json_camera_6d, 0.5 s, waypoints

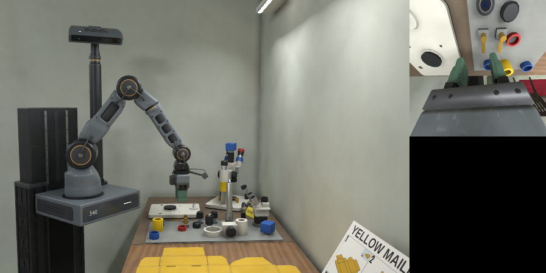R -99 256 1555, -1 100 9, 22 9 -97, 46. Base. Camera 1306, 1 -100 -9
{"arm": {"position": [-0.099, 0.256, 1.555], "rotation": [0.975, -0.006, 0.221, 0.220, 0.092, -0.971], "gripper": 0.046}, "base": [0.000, 0.000, 0.000]}

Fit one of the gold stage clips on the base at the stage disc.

{"arm": {"position": [-0.077, 0.296, 1.500], "rotation": [0.997, 0.003, 0.077, 0.077, 0.085, -0.993], "gripper": 0.022}, "base": [0.000, 0.000, 0.000]}
